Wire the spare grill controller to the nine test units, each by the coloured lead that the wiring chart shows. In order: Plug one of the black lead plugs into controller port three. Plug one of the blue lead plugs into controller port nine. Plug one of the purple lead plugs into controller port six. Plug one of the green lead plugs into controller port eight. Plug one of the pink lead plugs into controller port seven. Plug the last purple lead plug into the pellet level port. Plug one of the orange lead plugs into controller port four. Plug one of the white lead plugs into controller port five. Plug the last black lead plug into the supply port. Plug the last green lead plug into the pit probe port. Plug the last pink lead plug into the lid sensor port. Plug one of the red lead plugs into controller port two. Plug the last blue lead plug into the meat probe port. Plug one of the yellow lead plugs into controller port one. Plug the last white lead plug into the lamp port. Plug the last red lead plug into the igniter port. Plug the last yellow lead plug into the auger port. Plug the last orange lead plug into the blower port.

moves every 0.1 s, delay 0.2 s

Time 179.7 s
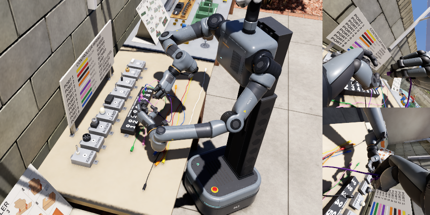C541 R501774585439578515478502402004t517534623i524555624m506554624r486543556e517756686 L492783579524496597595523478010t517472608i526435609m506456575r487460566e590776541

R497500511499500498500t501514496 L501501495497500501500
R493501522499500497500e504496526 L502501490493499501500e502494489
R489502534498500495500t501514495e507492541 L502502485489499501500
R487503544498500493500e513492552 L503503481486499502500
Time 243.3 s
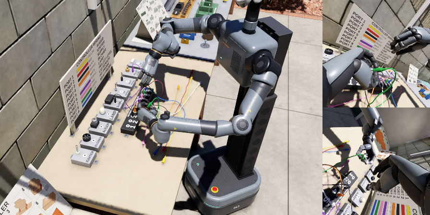C541 R486764597453588507485500401025t517526624i525568625m506568624r487540567e517745704 L493785581517520596596517480000t516466607i525445609m506455564r486457557e596770530

R523493480502503508500 L508493513512503500500
R516496488502502505500 L505495508507502501500
R508498495 L502498504503501500500
hold
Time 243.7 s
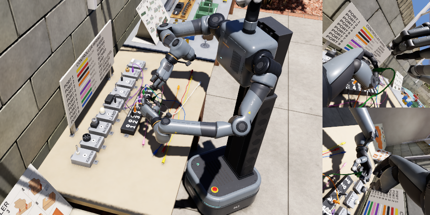C541 R499759586441579513480501402025t517526624i525568625m506568624r487540567e513745688 L497780588522499597595522479000t516466607i525445609m506455564r486457557e597776536

L500500501
hold
R500501500
R499506500500500501500
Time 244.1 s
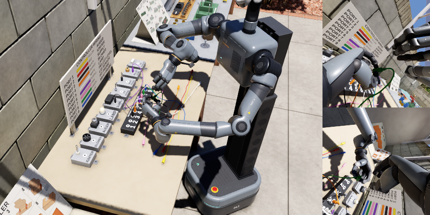C541 R501759585439578514479501402025t517526624i525568625m506568624r487540567e513745685 L497779589523496597595523478000t516466607i525445609m506455564r486457557e597777536

R498512500
R497520500500500501500
R497525499500500501500
R497525499501501501500
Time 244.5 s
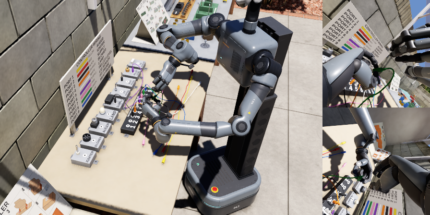C541 R500761585439578514479501402025t517526624i525568625m506568624r487540567e513746686 L498780589523496597595523478000t516466607i525445609m506455564r486457557e597777536

R499522499
R501518500500500501500
R502513500
R502509500
